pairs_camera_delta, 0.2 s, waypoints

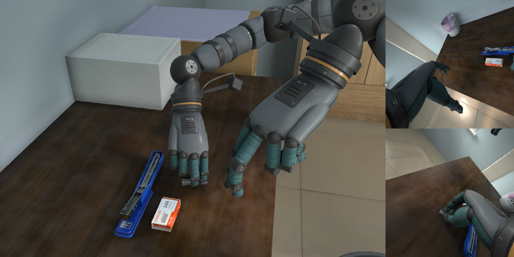R 9 100 771, 1 84 53, 8 53 -84, 4, tips 15 37 125, 24 56 126, 7 56 126, -10 40 66, -21 39 60. L 103 55 503, 1 84 54, 85 -29 44, 96, tips 15 12 123, 24 -105 124, 6 -106 125, -10 -40 66, -22 -39 60. Camera 1277, -1 -84 -54

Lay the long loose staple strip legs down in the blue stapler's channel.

R: position x=+0 y=+1 z=+1 rotation rx=+0.0 ry=+0.6 rz=+0.0 grip=-4 thumb thumb_x=+1 thumb_y=+13 thumb_z=-4 index index_x=-1 index_y=-5 index_z=-2 middle middle_x=-1 middle_y=-7 middle_z=-3 ring ring_x=+0 ring_y=+0 ring_z=-6 little little_x=+1 little_y=+0 little_z=-4 | L: position x=+0 y=+0 z=+0 thumb thumb_x=+0 thumb_y=+0 thumb_z=+0 index index_x=+0 index_y=+0 index_z=+0 middle middle_x=+0 middle_y=+0 middle_z=+0 ring ring_x=+0 ring_y=+0 ring_z=+0 little little_x=+0 little_y=+0 little_z=+1
